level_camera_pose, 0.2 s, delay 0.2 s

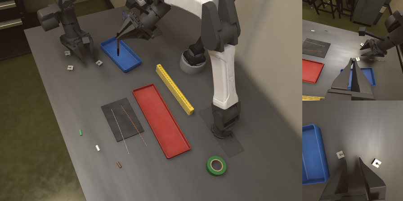R -163 823 717, 24 94 -26, -75 1 -66, 36. L -45 691 712, -67 64 -38, -49 1 87, 7. Camera 858, 8 83 55, 100 -10 0
R459706429524594474425501434036 L489673428433564462451501587007

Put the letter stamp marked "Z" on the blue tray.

R446705424512596473408501461036 L489673428434564462451501587000
